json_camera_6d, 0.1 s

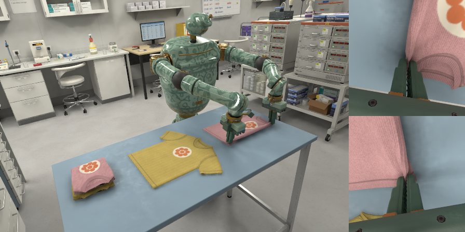R 258 115 1070, -1 83 56, 53 48 -70, 3. L 515 28 1209, 7 90 43, -52 -34 78, 4. Base. Camera 606, -7 -90 -43
{"right": {"position": [0.258, 0.115, 1.070], "rotation": [0.848, -0.285, 0.446, 0.529, 0.481, -0.699], "gripper": 0.003}, "left": {"position": [0.515, 0.028, 1.209], "rotation": [-0.850, 0.280, -0.447, -0.523, -0.339, 0.782], "gripper": 0.004}, "base": [0.000, 0.000, 0.000]}

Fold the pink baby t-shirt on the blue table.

{"right": {"position": [0.258, 0.115, 1.068], "rotation": [0.849, -0.284, 0.447, 0.529, 0.471, -0.706], "gripper": 0.003}, "left": {"position": [0.516, 0.029, 1.207], "rotation": [-0.850, 0.280, -0.447, -0.523, -0.339, 0.782], "gripper": 0.006}, "base": [0.000, 0.000, 0.000]}
